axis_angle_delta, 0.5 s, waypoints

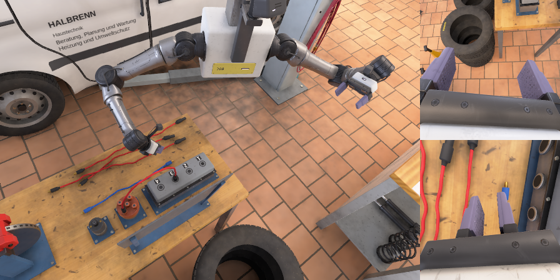R 368 -377 114, -22 54 -81, 71 66 25, 23. L 387 412 476, 45 -71 -55, -89 -36 -27, 94. Camera 1040 -337 1263, -52 16 -84, 12 99 11

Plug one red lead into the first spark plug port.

right position: -7.3 5.6 -1.6; rotation: 0.27 0.80 -0.54 27.7
left position: 0.0 0.0 0.0
